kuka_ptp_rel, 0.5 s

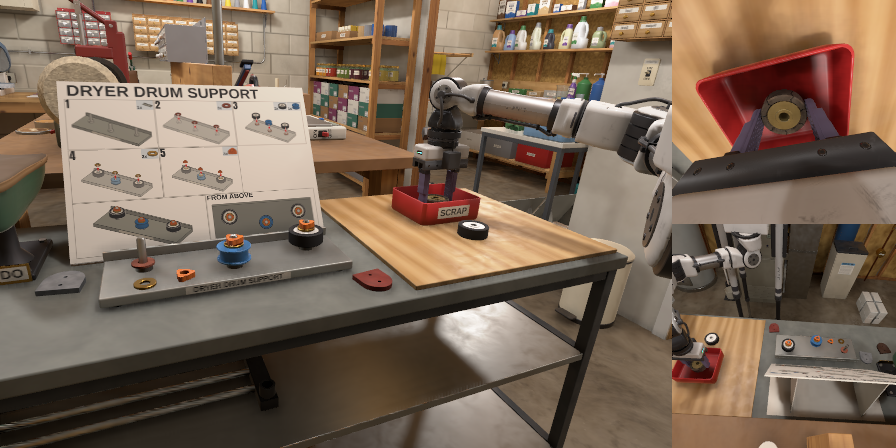R joints 58 95 -84 87 -86 96 -149, 789 -138 843, 0 0 -100, -2 -100 0, 57. Torso joints 511. Base. Camera 82 455 1105, 84 -42 -35, -43 -90 4

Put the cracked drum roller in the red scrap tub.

PTP_REL {A1 0.06, A2 -0.83, A3 -0.96, A4 0.36, A5 -0.86, A6 -0.93, A7 0.13}
GRIP(66.8)
